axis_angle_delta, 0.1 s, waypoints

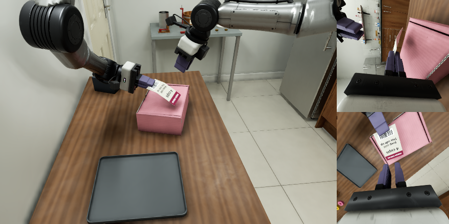R 13 7 1099, 23 33 -92, 82 -58 0, 13. L 64 113 1010, -29 -93 -24, 10 22 -97, 0. Base. Camera -666 100 1401, 81 -5 -58, -8 -100 -1

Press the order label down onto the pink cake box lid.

right position: 0.2 0.3 -1.2
left position: 0.6 -0.2 0.0; gripper: 0.0
base: 0.0 0.0 0.1
